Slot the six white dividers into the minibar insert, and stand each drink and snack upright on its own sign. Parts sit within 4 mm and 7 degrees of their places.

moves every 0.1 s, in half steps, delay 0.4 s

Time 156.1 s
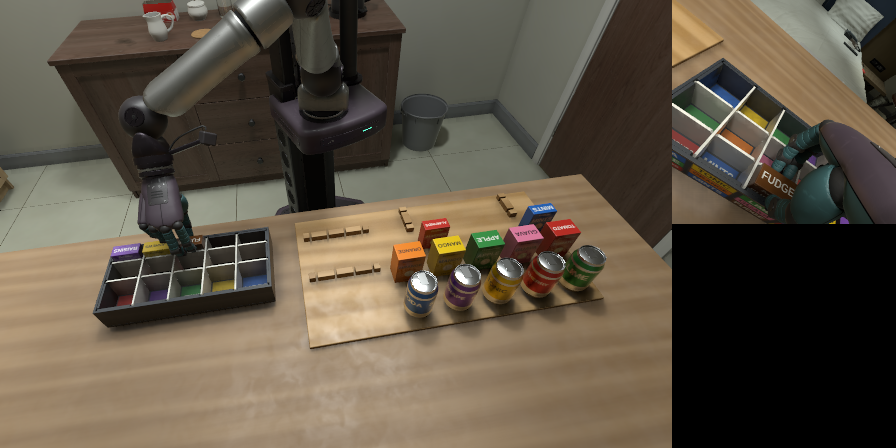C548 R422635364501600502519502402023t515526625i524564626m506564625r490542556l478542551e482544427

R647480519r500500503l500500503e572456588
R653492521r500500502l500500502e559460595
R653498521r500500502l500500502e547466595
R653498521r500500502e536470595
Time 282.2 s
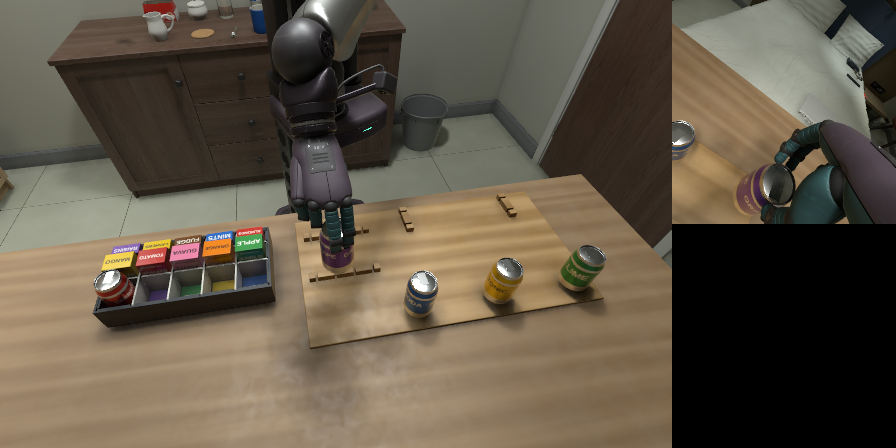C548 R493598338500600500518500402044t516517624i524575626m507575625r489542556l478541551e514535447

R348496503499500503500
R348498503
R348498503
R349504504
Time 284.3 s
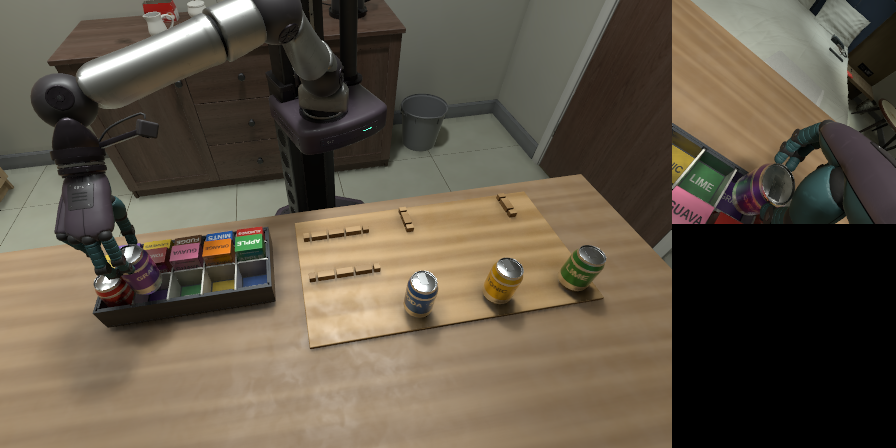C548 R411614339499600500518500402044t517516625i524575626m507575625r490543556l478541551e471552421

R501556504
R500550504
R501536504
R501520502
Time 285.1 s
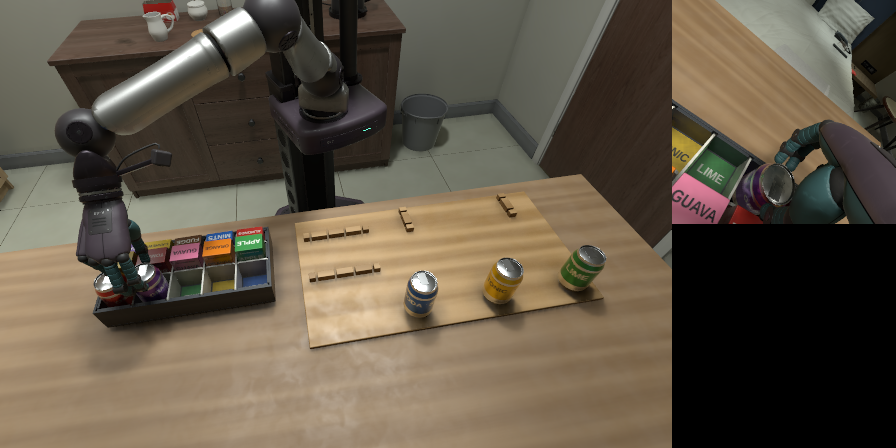C548 R411628340500600500518500402044t517516625i524575626m507575625r490543556l478541551e470554419

hold
hold
R504498505
Rt500524495
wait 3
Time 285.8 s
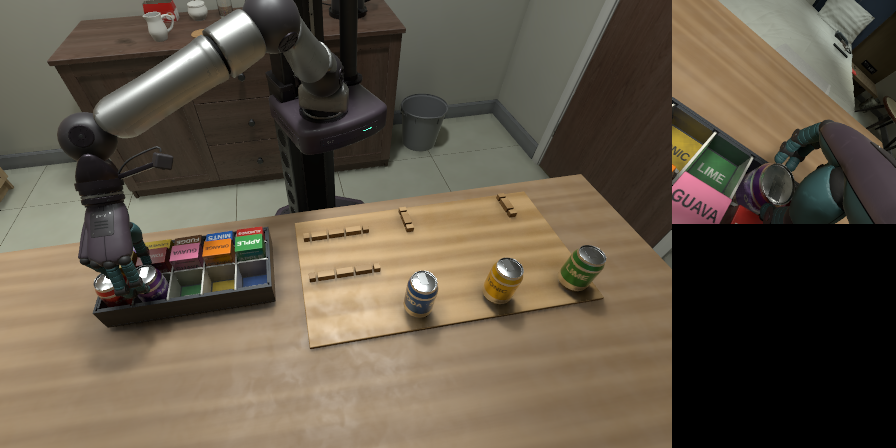C548 R411629340500600500518500402044t517516625i524575626m507575625r490543556l478541551e470555419

Rt501512498i499494499m500494498
R499492503t501500500i500499500m500499500
R500478504t500498500i500502500m500502500e506500500
R506458504t500496500i500504500m500504500
R532436504t499491500i500512500m500511500r500499502l500499501
R562424505m500510500r500498504l501498505
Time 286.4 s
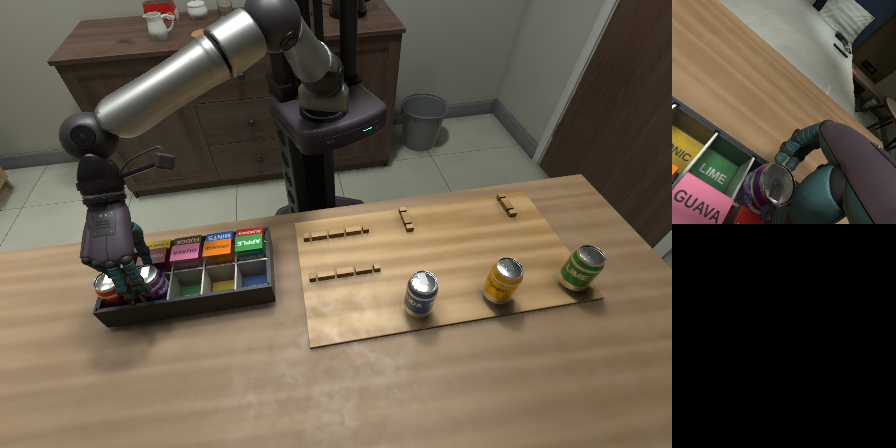C548 R411629340499600500518500402044t516516624i524575626m507575625r490543556l478541551e470554419

R602436507i500506500r500499503l500499504
R630458508t500499500r500499506
R648480510502500499500l500501503e595452548
R655492511r500499505e594458551
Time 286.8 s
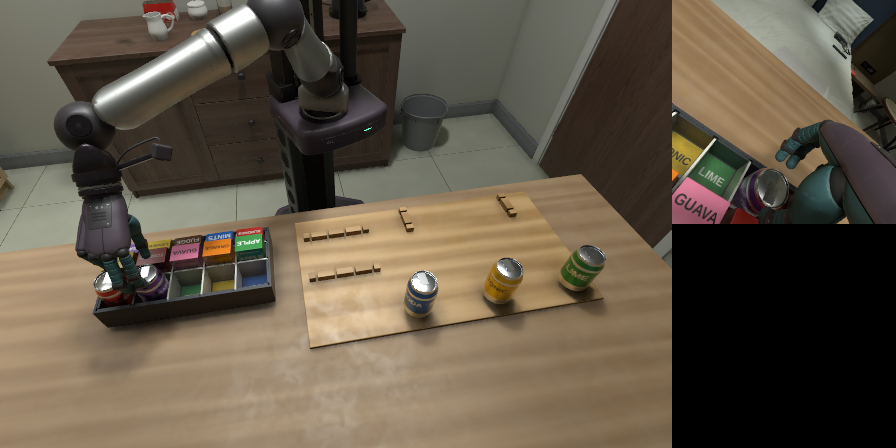C548 R413623340499600500518500402055t516511625i524581626m507581626r490543557l478541551e472553420

R657496510r500500502l501500502e589464555
R655498511r500500502l500500501e579468559
R655498511l500500501e573472559
R655498511e568478557
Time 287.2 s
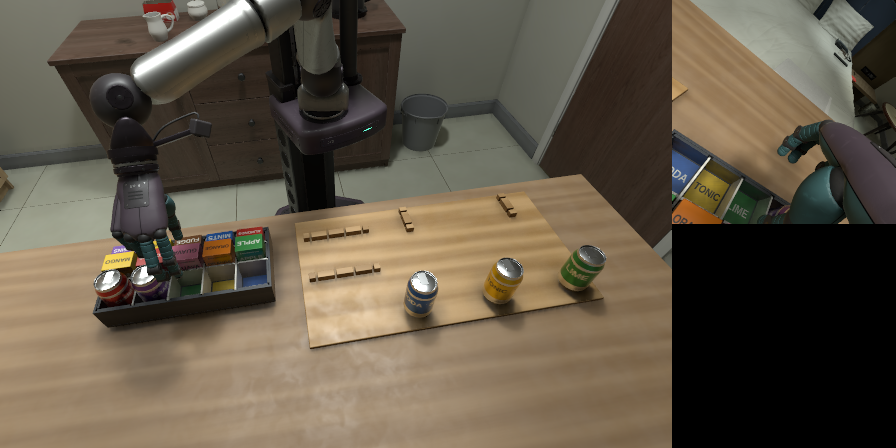C548 R433614341499600500518500402066t515506625i524587626m507587625r490541563l478540556e486544428

R655498511e565484556
R654498509l501499501e562490553
R654498509e561496549
R654500509e561500545
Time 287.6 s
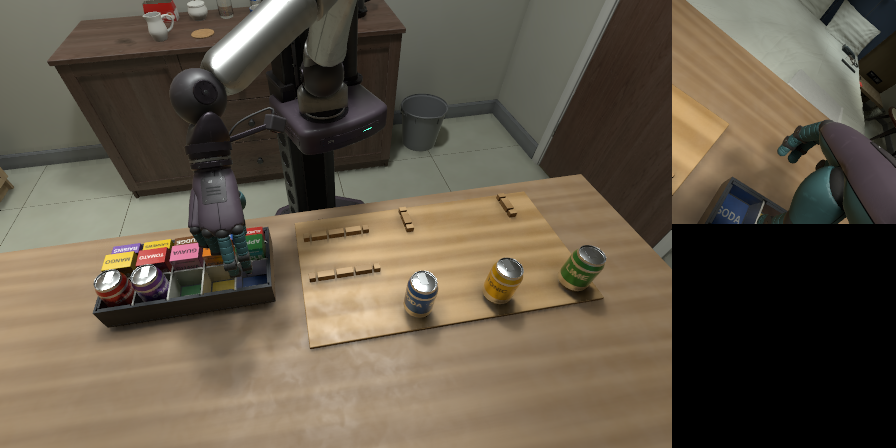C548 R461614342500600500518500402066t515507625i524587626m507587625r490540566l478540558e501537438

R654500509e563506539
R653500510e566512536
R654498509e567518533
R653498510499500498500e568524531
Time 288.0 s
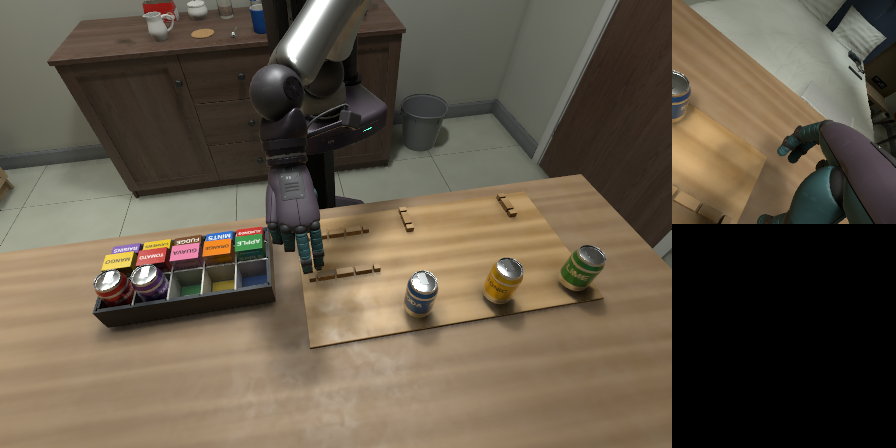C548 R488614343499600500518500402066t515507625i524587626m507587625r490540566l479540559e513535447

R654498509
R654498509
R654498508
R652498508e571550517
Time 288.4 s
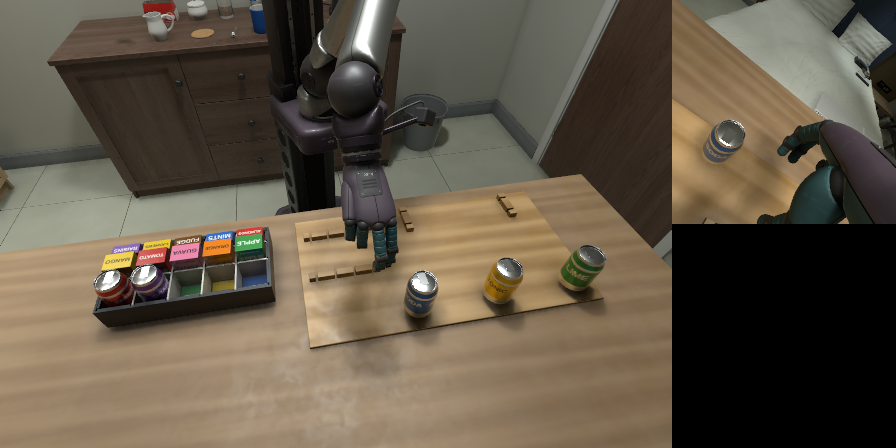C548 R516614344499600500518500402066t515507625i524587626m507587625r490540566l479539559e524537454

R653500510
R653498510
R654498509
R652498508
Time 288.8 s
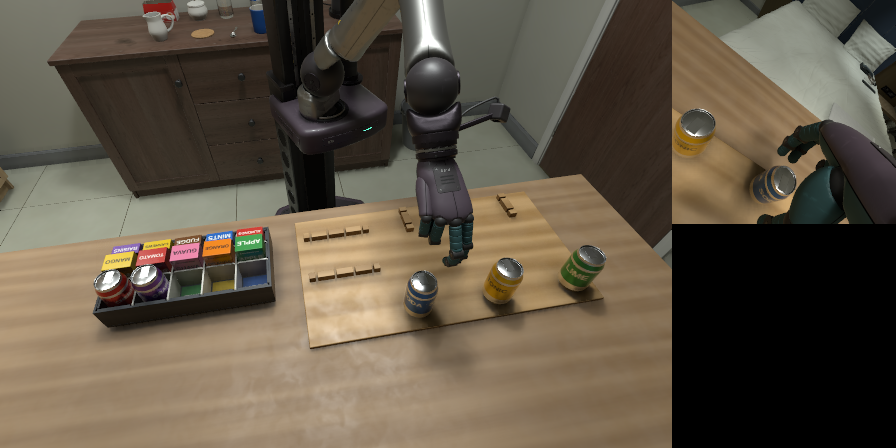C548 R544614345500600500517500402066t515507625i524587626m507587625r490540566l479539559e536542458

R652500508e554572485
R650504509
R639516509
R620528508
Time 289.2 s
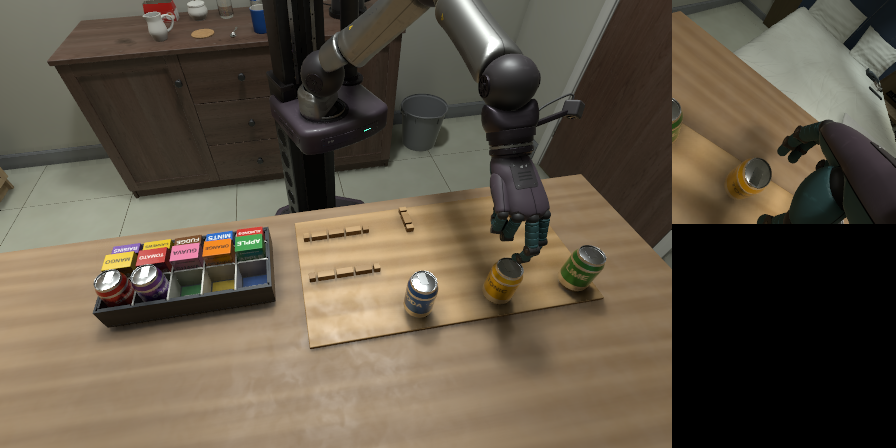C548 R571614347500600500518500402066t515507625i524587626m507587625r490540566l479539559e548552460

R581538504
R545540504
R516528502
hold
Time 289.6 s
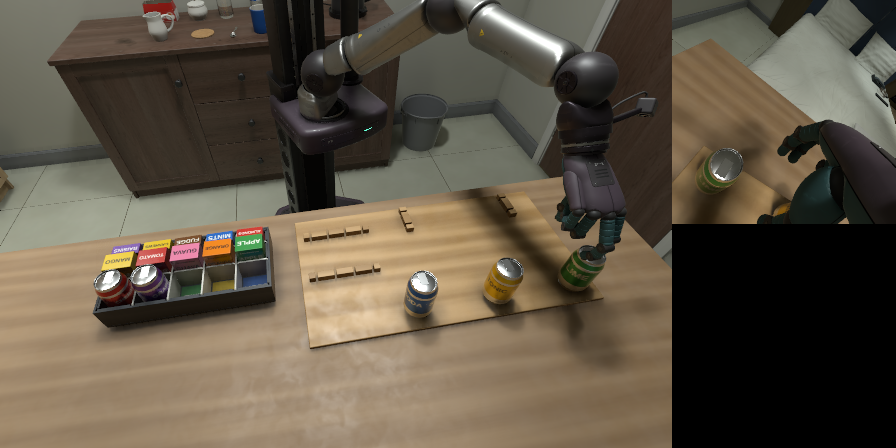C548 R598615348500600500517500402066t515507625i524587626m507587625r490540566l479539559e556565456

hold
R498498501
hold
R498500501t500504500i499497500m500495500
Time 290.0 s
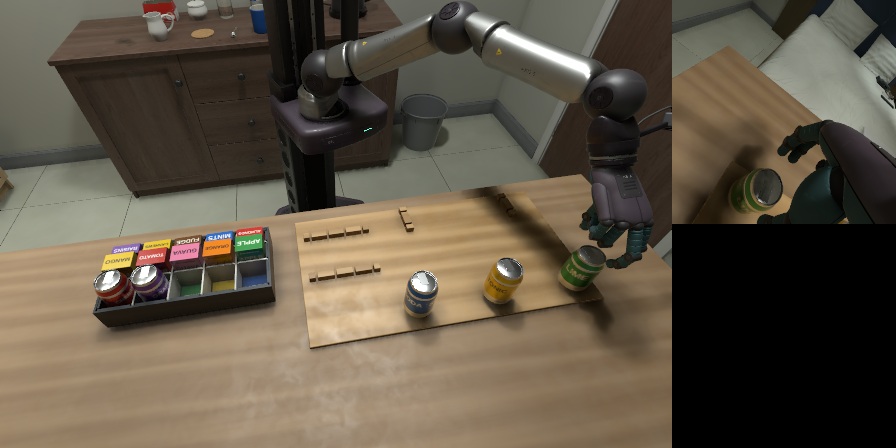C548 R609622348500600500517500402066t515507625i524587626m507587625r490540566l479539559e559572453

R494514496
R493530494t500504500i500496500m500495500
R493536494t500504500i500496500m500495500
R494530496500502500500t500504500i500496500m500495500
R497518499t500504500i500496500m500495500
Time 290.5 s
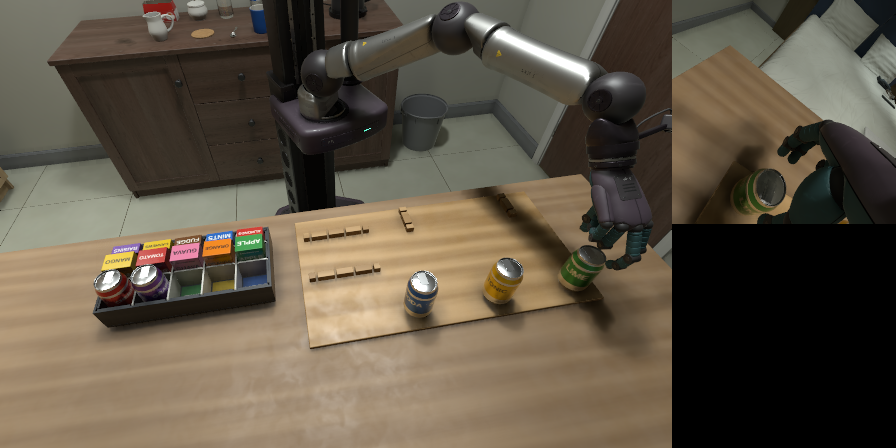C548 R610622348500600500517500402062t515508625i524585626m507585626r490540566l479539559e559572453

R498508501t499504500i500495500m500494500
R498502501t499499500i500495500m500494500
Ri500494500m500499500
Ri500494500
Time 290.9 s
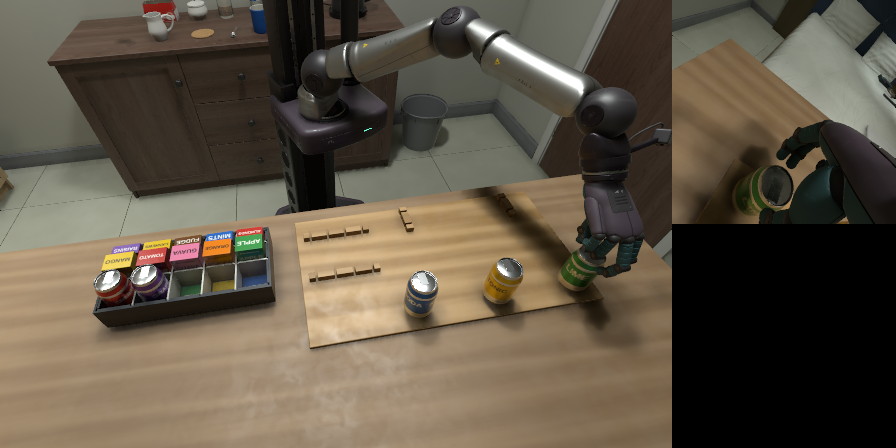C548 R609628347500600500517500401051t516513625i524581626m507578626r490540566l479539559e560574453

Ri500493500
Rt501509499i500496499m500494499r500500499
R496496501t502519497i499493498m499490497r500500497l500500498
R496480501t502527495i499490497m499488496
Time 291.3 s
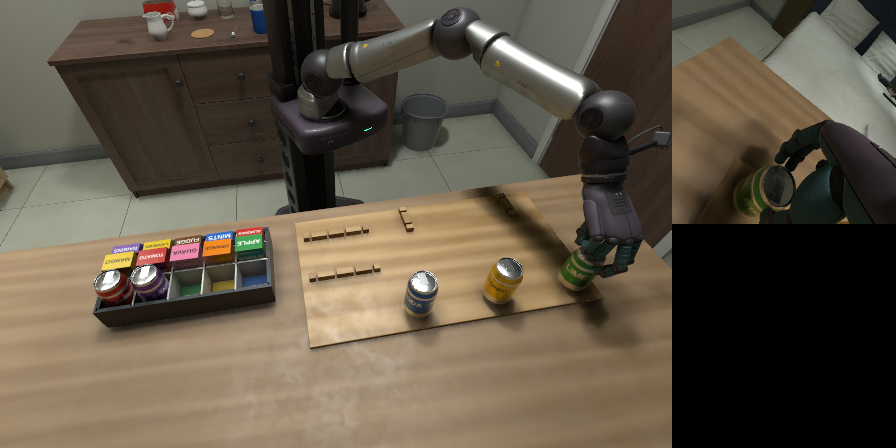C548 R609629347500600500517500401048t515512625i524575626m507575626r490540566l479539559e560575453

R496458501t502525496r500500497l501500497
R492422501t502525495i499487497m500488496r500500497e488480492
R483394500r500500497l501501498e480472488
R456380498r500500497l500501498e472454494
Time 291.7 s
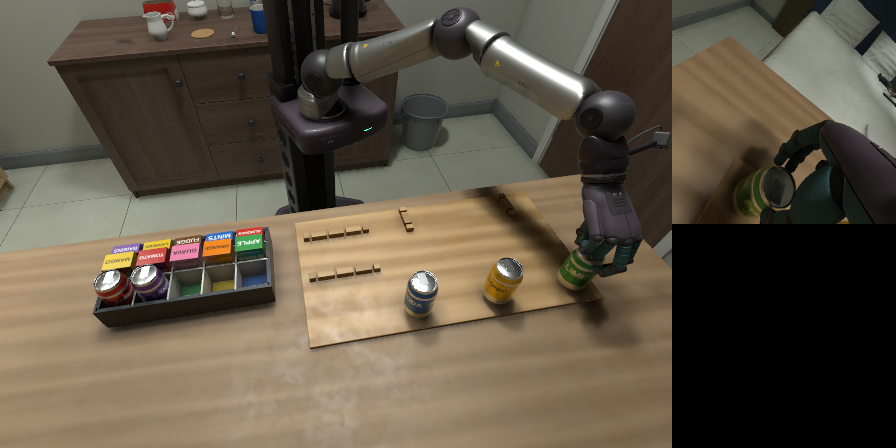C548 R609629347500600500517500401045t515514624i524573626m506573625r490540565l479539558e560575453

R426386497e465438505
R391420496r500501497l500500498e465430525
R366458498e465428536
R350488497r500501497l500501498e462432535
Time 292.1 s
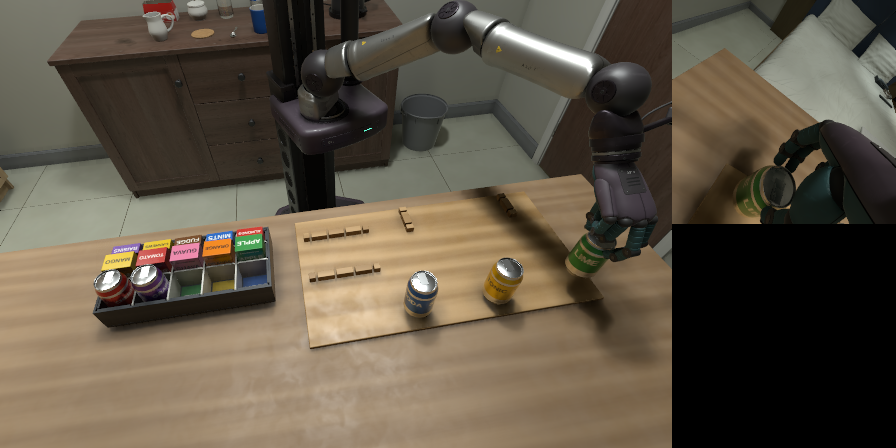C548 R608615347500600500517500401044t515514624i525572625m506573625r490540561l479540555e558571452

R343496496e457436528
R344500498e452440519
R344498498r500501499l500501499e446444511
R343498496e443446503
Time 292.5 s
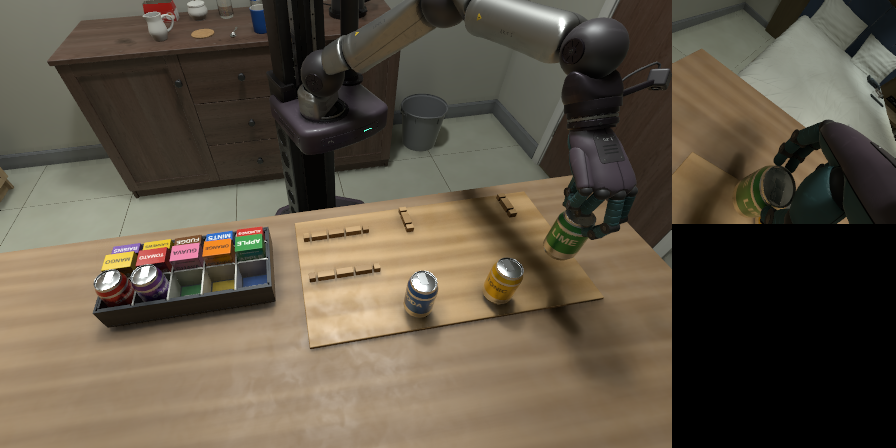C548 R589603346500600500517500401044t515514624i525572625m506573625r490541558l479540553e552560456

R343498496e440452496
R343498496e438456490
R343498496e435460487
R343498496e435464483
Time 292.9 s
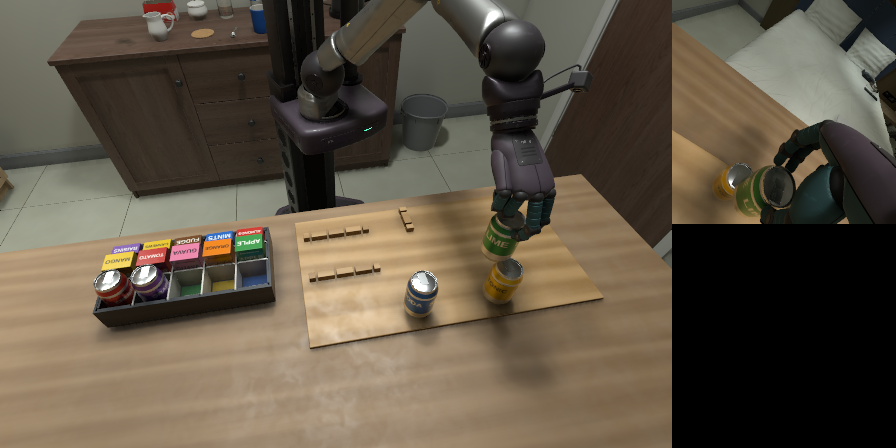C548 R561603346500600500517500401044t515514624i525572625m506573625r490542556l478542551e544548460

R343498496e436470480
R346498497e437474476
R345496495e438480473
R343498496e440486468
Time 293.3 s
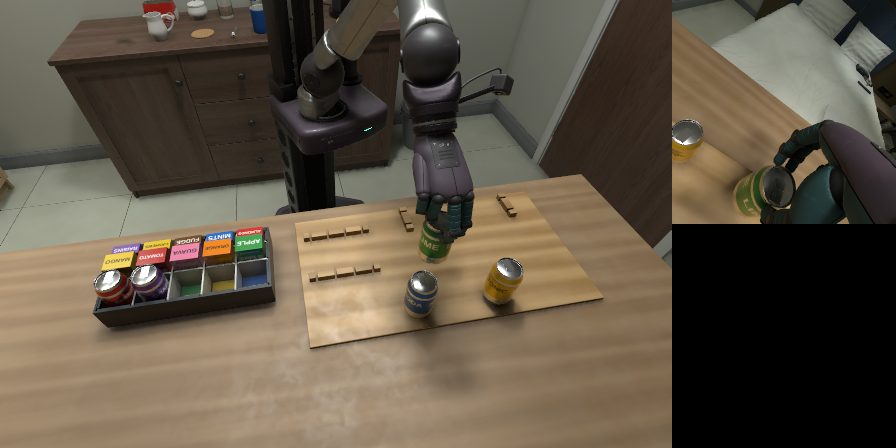C548 R534603345500600500517500401044t515514624i525572625m506573625r490542556l478542551e533540459

R343498496e442492463
R344498498e443496460
R346498497e445502455
R346498497e443506449
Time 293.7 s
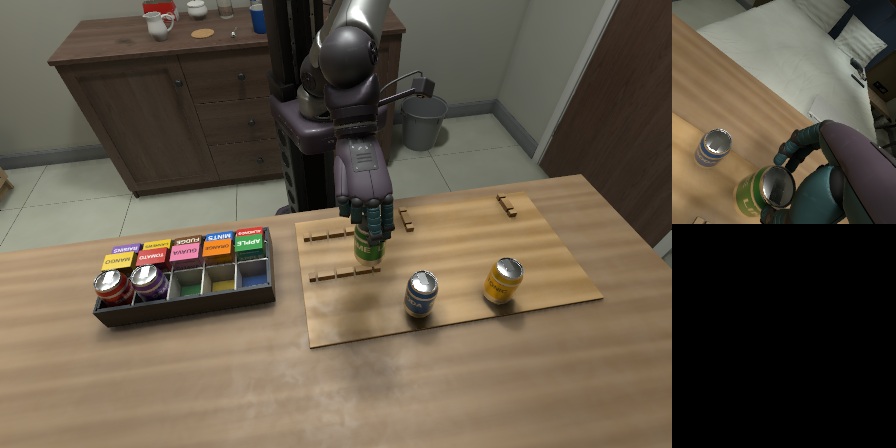C548 R507603344500600500517500401044t515514624i525572625m506573625r490542556l478542551e521535456

R345498495e442512446
R345498495498500501500e438518441
R344498498e433524441
R346500497e428528438
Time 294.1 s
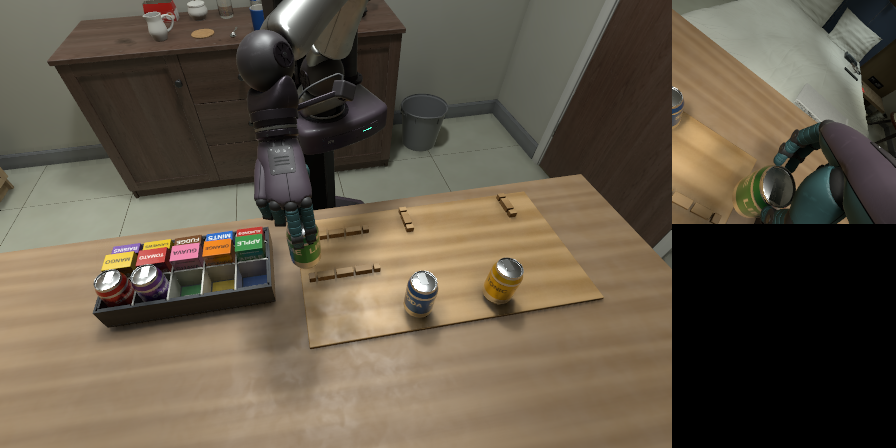C548 R480603344500600500517500401044t515514624i525572625m506573625r490542556l478542551e511534449

R348506498e422534439
R364524498e425536442
R386542500
R426550499
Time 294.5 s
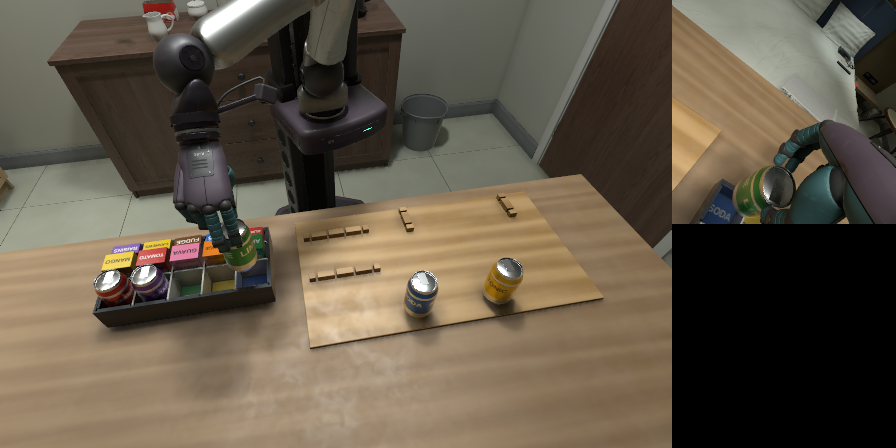C548 R452603343500600500517500401044t515514624i525572625m506573625r490542556l478542551e500536439

R461546500
R488530503
hold
hold
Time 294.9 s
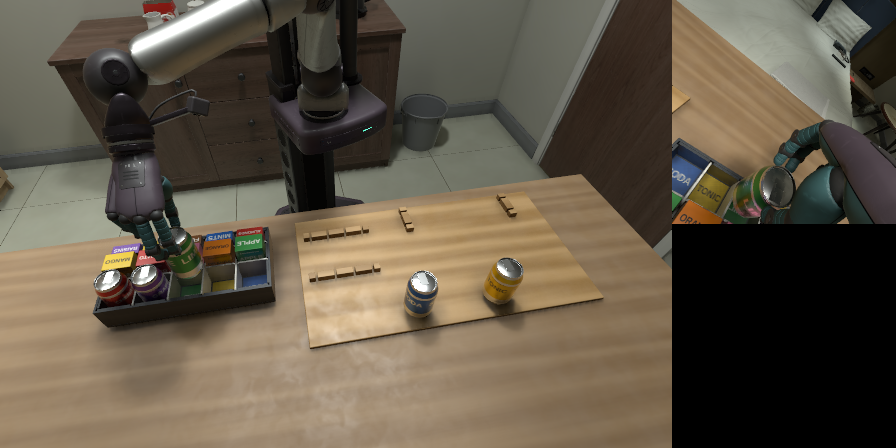C548 R429608342500600500517500401044t515514624i525572625m506573625r490542556l478542551e487543429

R501498502
hold
R501498502
R502504499
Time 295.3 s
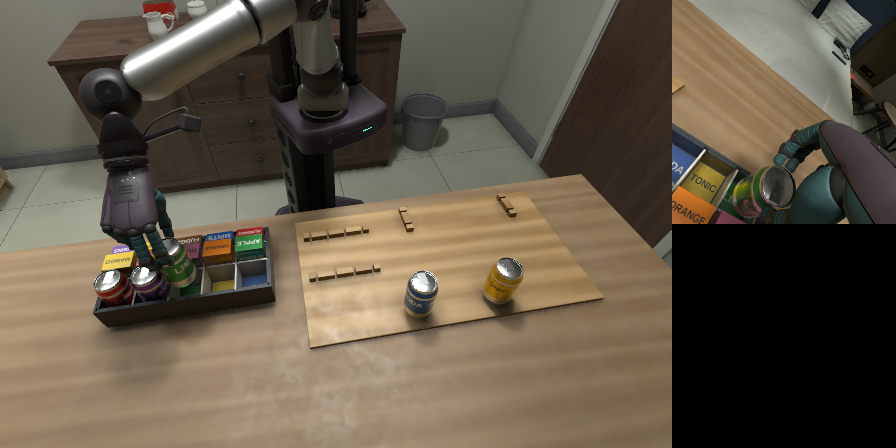C548 R426614342500600500517500401044t515514624i525572625m506573625r490542556l478542551e483545426

R501512497
R501520497
R500528500
R501542502
R499554503
R499554503
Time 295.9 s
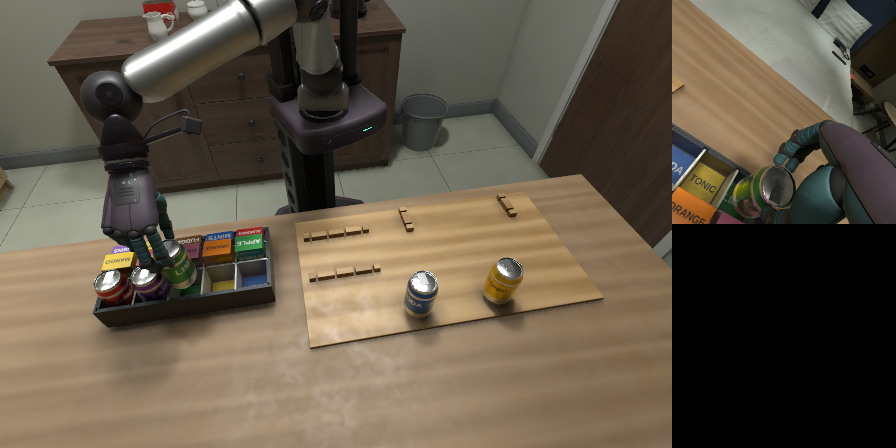C548 R426615342500600500517500401044t515514624i525572625m506573625r490542556l478542551e483545425

R499544503i497487497r499501500e499516486
R501528504
R503516503
hold
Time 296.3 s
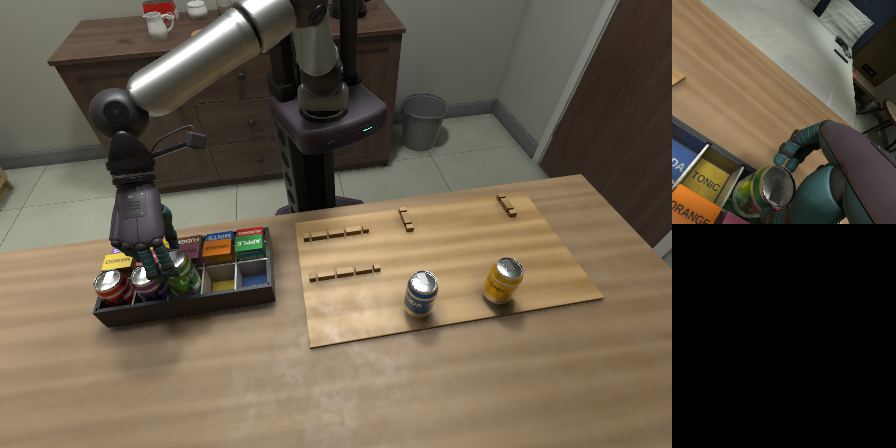C548 R426622341500600500517500401044t515514624i525572625m506573625r490542556l478542551e482547424

hold
hold
Rt501513499i499493499m500494499
R499494503t501500500i500499500m500499500
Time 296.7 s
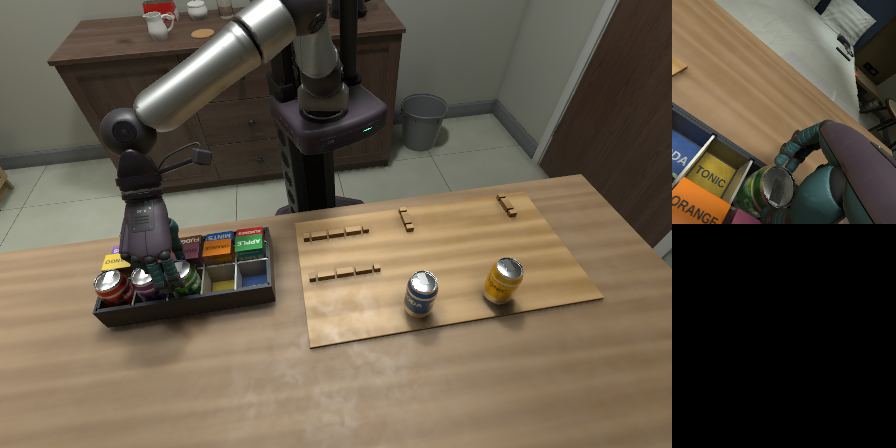C548 R426629341500600500517500401044t515514624i523573625m506573625r489543556l478542551e482549422

R499478503t500498500i500502500m500502500
R503460503t500496500i500504500m500504500
R527440502t500491500i500513500m500512500r500499502l500499501
R559432502t500493500i500512500m500512500r500499504l501498505
R600448503t500497500l500499503
R633472503r500499506l501498505e579464546
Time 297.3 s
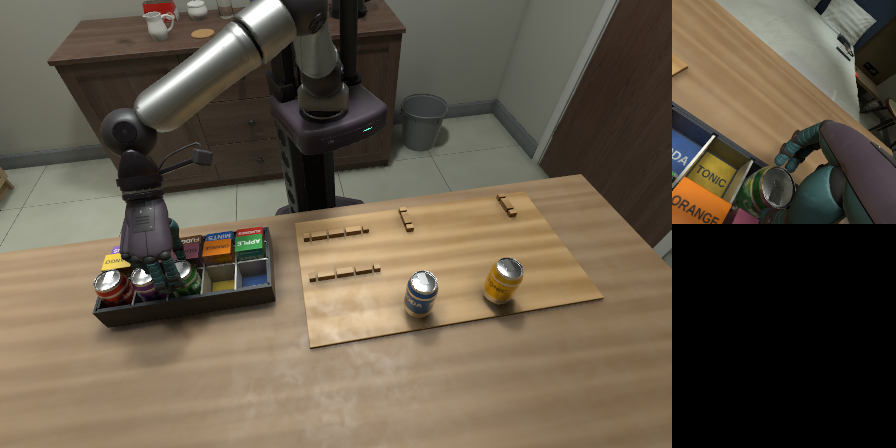C548 R426628342500600500517500401046t516513624i523573626m506574626r489543556l478542551e482549422

R650490503t500501500l501499504e586470548
R656496502502500499500r500499504
R657498504l500500502
R657498504r500500502
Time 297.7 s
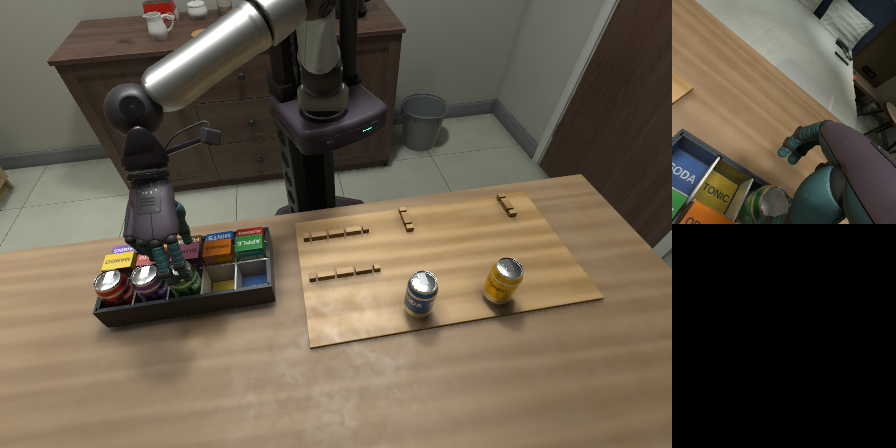C548 R435618341500600500517500401066t515505625i523586626m506586625r490542560l478541554e488544428

R657498504e568488551
R654500503e568494546
R654500503e568500542
R654500503e567506538
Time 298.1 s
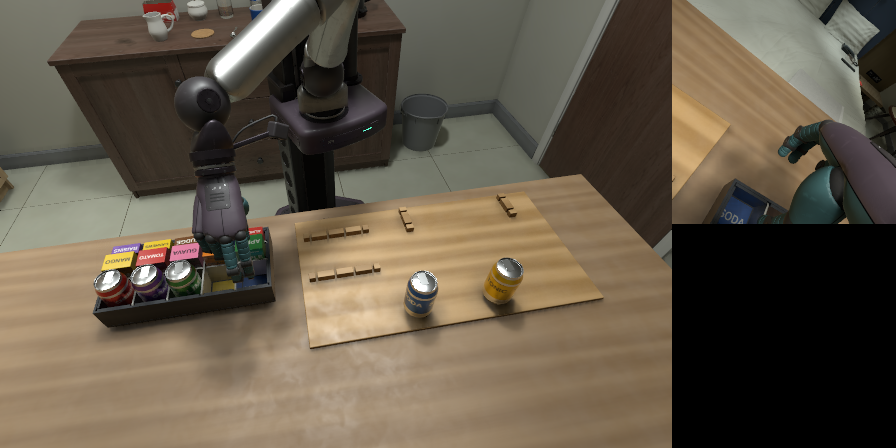C548 R462617341500600500517500401066t515506625i523587625m506587625r490540565l479539558e502539436

R656498502e568512535
R656498502e569518533
R656498502e572524529
R654500503e572530525
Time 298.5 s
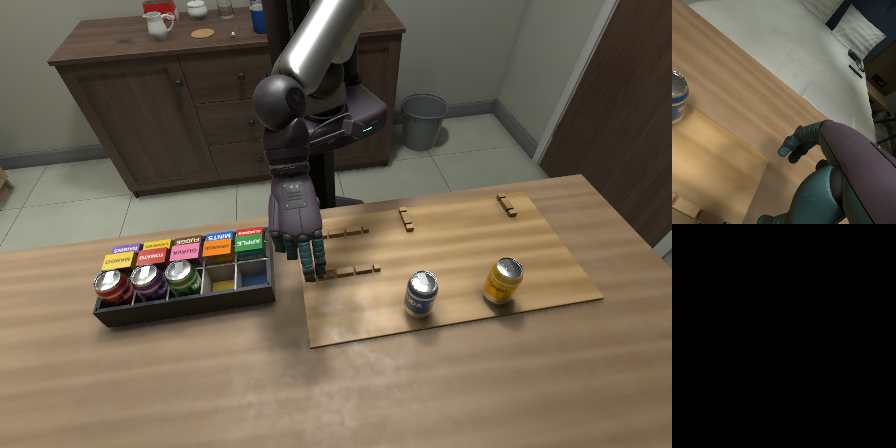C548 R489617341500600500517500401066t515506625i523587625m506587625r490541566l478539559e514537445

R654498503e572536523
R654498503e570542519
R656498502e571550515
R653502501e568554509
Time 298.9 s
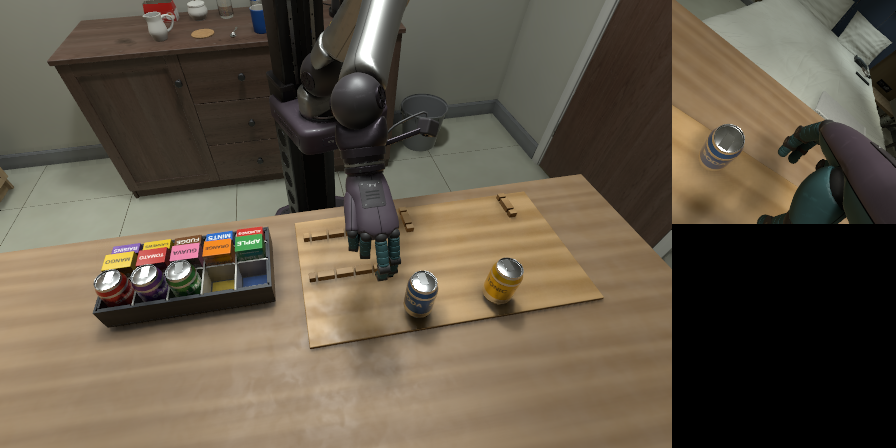C548 R517617341500600500517500401066t515506625i523587625m506587625r490541566l478539559e526540451

R643508501e562556505
R626516502e552554501
R590526503e538544498
R555530502e526532496
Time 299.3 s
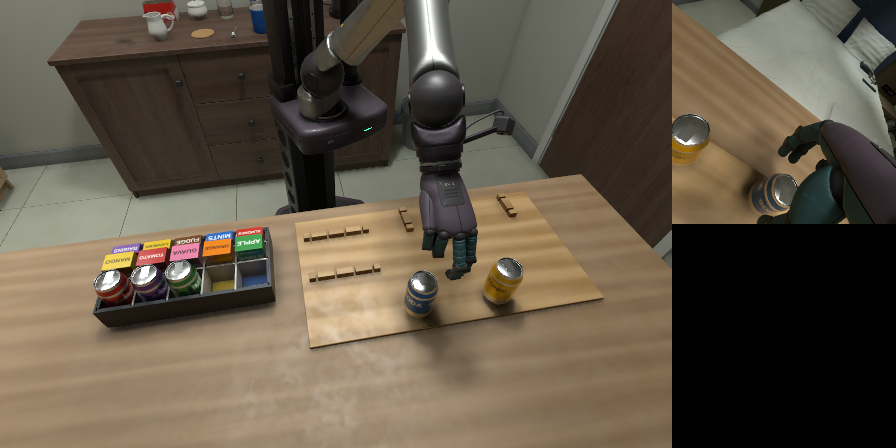C548 R545617341500600500517500401066t515506625i523587625m506587625r490541566l478539559e539547454

R522522500
hold
hold
R498498501
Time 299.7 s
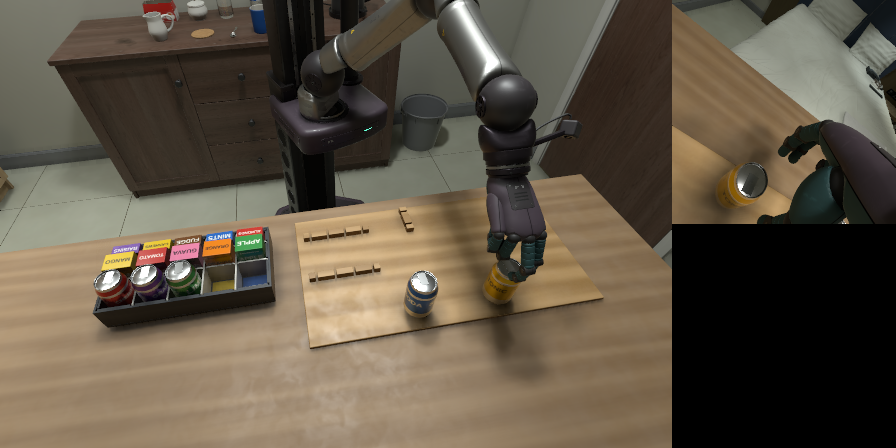C548 R568619341500600500517500401066t515506625i523587625m506587625r490541566l478539559e549556455

hold
hold
hold
R496498500
hold
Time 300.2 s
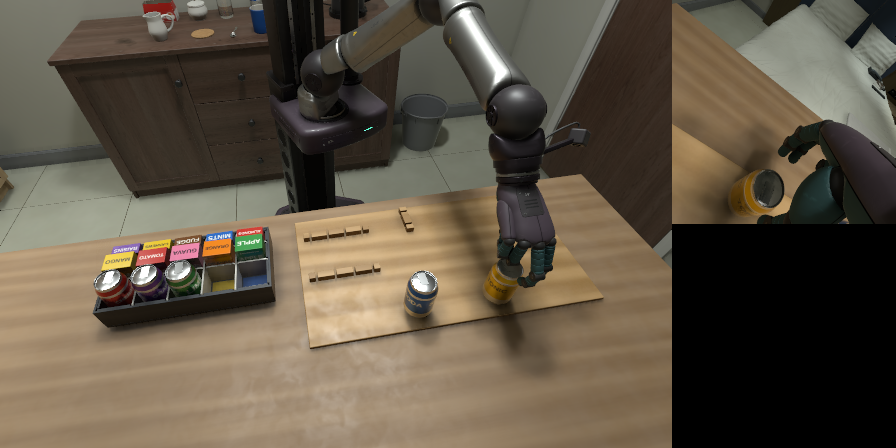C548 R571622341500600500517500401066t515506625i523587625m506587625r490541566l478539559e551558454

R496498500
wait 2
R496514500t500505500i500495500m500495500
R496530500500498500500
R496536500m500495500
R496528501t500504500i501495500m500495500
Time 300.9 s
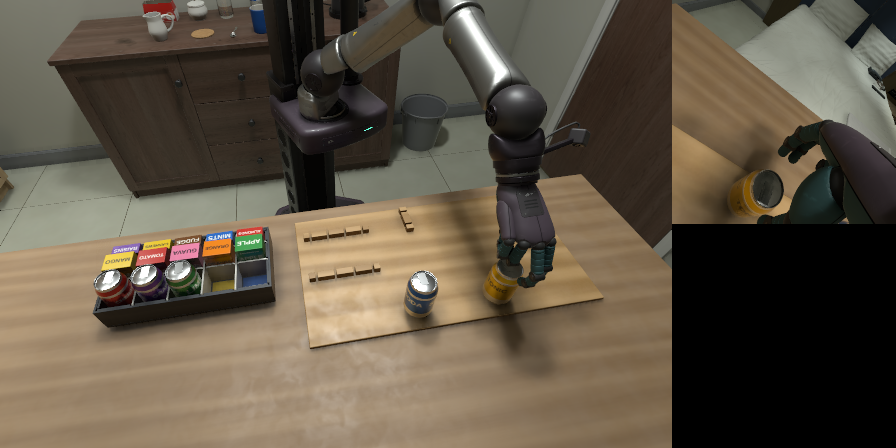C548 R571622341500600500517500401066t515506625i523587625m506587625r490541566l478539559e551558454

R496518501t500504500i501495500m500495500
Rt500504500i500495500m500495500
Rt500504500i500495500m500495500
Rt500499500i500495500m500495500
